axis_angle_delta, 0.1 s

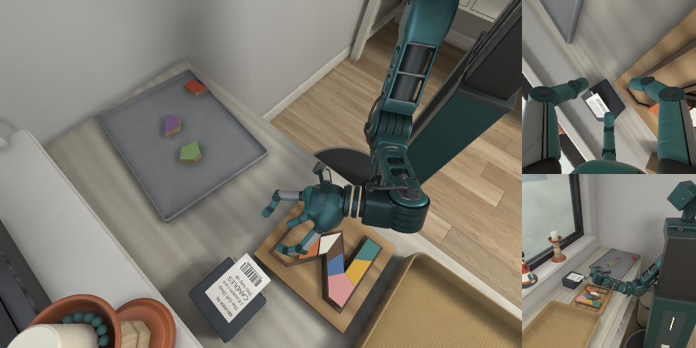R 108 539 106, 49 48 -72, -86 12 -50, 71, tips 0 -44 152, 38 22 153, -38 22 152. Base. Camera 48 712 677, 26 -40 -88, -84 -55 0

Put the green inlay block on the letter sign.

position: 4.1 0.1 0.2; rotation: 0.59 0.51 -0.63 21.5; gripper: 7.1; thumb: 0.0 -0.1 0.0; index: 0.0 0.0 0.0; middle: 0.0 0.0 0.0
